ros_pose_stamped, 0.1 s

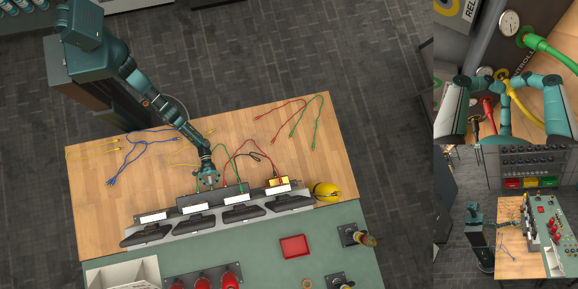R 339 -598 50, -2 -88 -47, 0 47 -88, 12, tips 0 -9 128, 15 9 135, -15 9 135. Base. Camera 376 -567 1482, 3 14 -99, 98 -21 0
pose: {position: {x: 0.3394, y: -0.5983, z: 0.0501}, orientation: {x: -0.006, y: -0.858, z: 0.513, w: 0.010}}
gripper: {position: 0.0122}
thumb: {thumb_x: 0.0000, thumb_y: -0.0088, thumb_z: 0.1278}
index: {index_x: 0.0150, index_y: 0.0087, index_z: 0.1352}
middle: {middle_x: -0.0147, middle_y: 0.0085, middle_z: 0.1347}
base: {forward: 0.0000, left: 0.0000, turn_left: 0.000}

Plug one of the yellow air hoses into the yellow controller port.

pose: {position: {x: 0.3391, y: -0.6045, z: 0.0510}, orientation: {x: -0.007, y: -0.858, z: 0.513, w: 0.009}}
gripper: {position: 0.0005}
thumb: {thumb_x: 0.0000, thumb_y: 0.0002, thumb_z: 0.1258}
index: {index_x: -0.0151, index_y: -0.0064, index_z: 0.0998}
middle: {middle_x: 0.0163, middle_y: -0.0055, middle_z: 0.0987}
